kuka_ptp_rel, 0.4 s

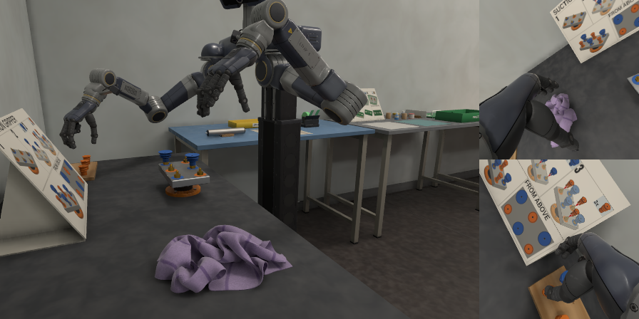R joints 19 62 -48 70 41 -78 6, 642 -101 1002, -1 -1 -100, 92 40 -1, 61, tips 15 9 124, 24 84 126, 6 85 125, -10 40 66, -21 39 60. L joints 89 76 -49 105 79 -96 6, 401 432 1141, 0 0 -100, -100 0 0, 96, tips 15 12 123, 21 -106 124, 4 -106 125, -13 -107 122, -28 -104 102. Torso joints 611. Base. Camera 783 1092 1213, -52 -82 -25, -84 54 0

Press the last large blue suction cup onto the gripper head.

R: PTP_REL {A1 -0.68, A2 2.97, A3 3.00, A4 -17.35, A5 4.16, A6 8.66, A7 -13.11}
L: PTP_REL {A1 0.07, A2 -0.04, A3 0.01, A4 0.03, A5 0.02, A6 0.00, A7 -0.04}
